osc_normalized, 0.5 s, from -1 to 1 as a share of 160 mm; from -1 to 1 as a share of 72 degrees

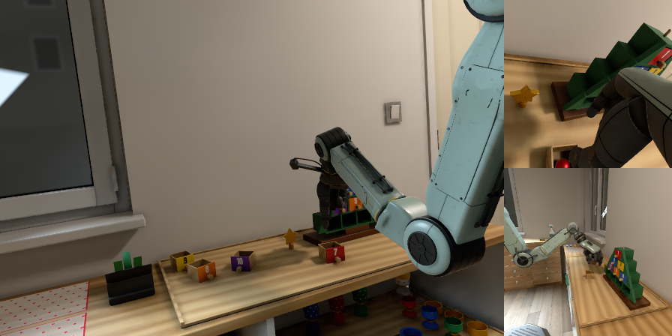R 329 -510 119, 11 -6 -99, -19 -98 3, 36, tips 19 19 148, 19 94 150, 7 53 90, -13 48 80. Base. Camera 372 508 391, 16 -98 -10, -98 -15 -10

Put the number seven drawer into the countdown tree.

[-0.043, 0.122, -0.004, -0.088, -0.179, -0.356, 0.22, 0.000, -0.015, -0.003, -0.001, 0.017, -0.003, 0.000, 0.000, 0.000, 0.000, 0.000, 0.000, 0.000, 0.000, 0.000]
